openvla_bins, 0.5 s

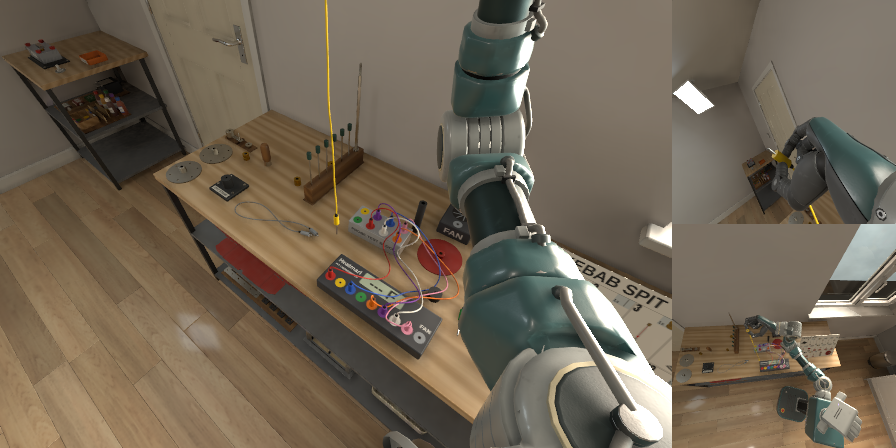R -30 -412 266, -90 -2 43, 15 -95 27, 2, tips 19 34 106, 19 56 107, 7 46 63, -10 43 56, -22 42 51. Base. Camera 741, 0 -65 -76

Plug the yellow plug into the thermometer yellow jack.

128 128 128 128 128 128 0 128 128 128 128 128 128 128 128 128 128 128 128 128 128 128 195 202 99
